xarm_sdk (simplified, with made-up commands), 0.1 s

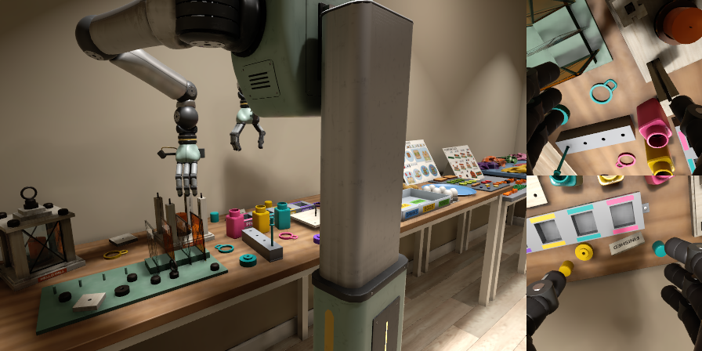R 505 -197 329, 0 0 -100, 27 96 0, 84, tips 0 -51 145, 23 49 147, 0 51 147, -23 49 147. L 464 91 209, -5 4 -100, 80 -60 -7, 94, tips 0 59 146, 23 -52 147, 0 -53 147, -23 -53 147. Base. Camera -416 543 426, 74 -65 -18, -66 -75 -2
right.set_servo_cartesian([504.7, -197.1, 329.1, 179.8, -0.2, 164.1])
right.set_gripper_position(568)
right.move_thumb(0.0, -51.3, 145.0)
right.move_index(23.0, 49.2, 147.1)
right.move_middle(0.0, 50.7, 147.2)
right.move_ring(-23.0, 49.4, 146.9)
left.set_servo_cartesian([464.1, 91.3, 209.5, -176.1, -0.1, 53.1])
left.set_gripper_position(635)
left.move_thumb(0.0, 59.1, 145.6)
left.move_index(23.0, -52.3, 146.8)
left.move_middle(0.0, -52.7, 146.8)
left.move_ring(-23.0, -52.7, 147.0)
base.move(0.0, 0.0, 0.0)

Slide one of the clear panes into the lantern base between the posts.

right.set_servo_cartesian([504.6, -196.8, 328.1, 179.9, -0.2, 164.1])
right.set_gripper_position(569)
right.move_thumb(0.0, -51.7, 145.0)
right.move_index(23.0, 49.0, 147.1)
right.move_ring(-23.0, 49.2, 146.8)
left.set_servo_cartesian([447.7, 117.4, 208.3, -175.4, 0.0, 77.2])
left.set_gripper_position(527)
left.move_thumb(0.0, 51.6, 145.6)
left.move_index(23.0, -40.8, 146.8)
left.move_middle(0.0, -41.8, 146.8)
left.move_ring(-23.0, -41.7, 147.0)
base.move(0.2, 0.2, 0.0)
